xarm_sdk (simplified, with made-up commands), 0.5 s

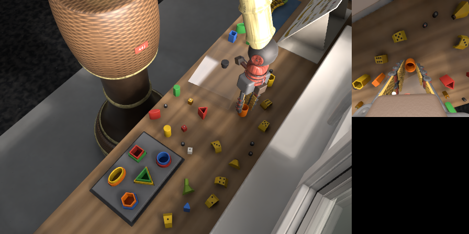R 594 152 814, 0 0 -100, -19 -98 0, 33. Base. Camera 859 -409 1684, -39 34 -85, 68 74 -2
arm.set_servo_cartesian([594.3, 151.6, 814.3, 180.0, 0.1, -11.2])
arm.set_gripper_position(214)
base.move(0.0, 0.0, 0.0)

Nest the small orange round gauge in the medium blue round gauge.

arm.set_servo_cartesian([594.9, 152.0, 822.2, 179.9, 0.1, -11.2])
arm.set_gripper_position(0)
